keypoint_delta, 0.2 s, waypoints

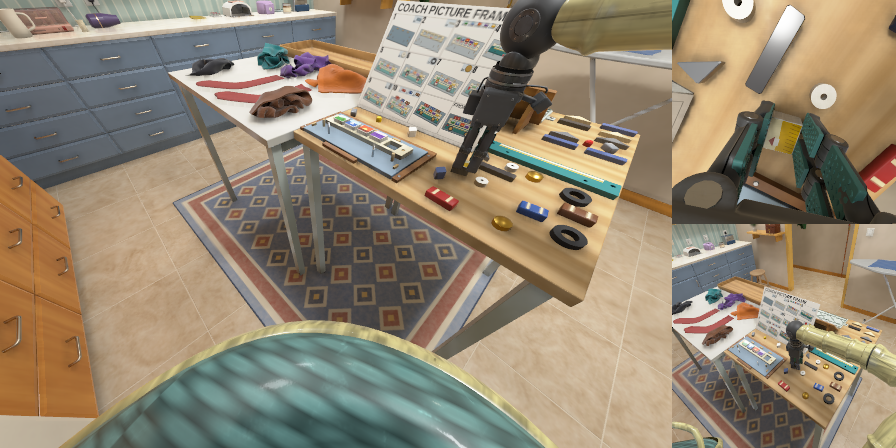R 304 279 454, 0 100 0, -51 0 -86, 32. Base. Camera 1135, 0 74 67, 100 0 0

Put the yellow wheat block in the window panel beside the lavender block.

R500499500483500473516500527
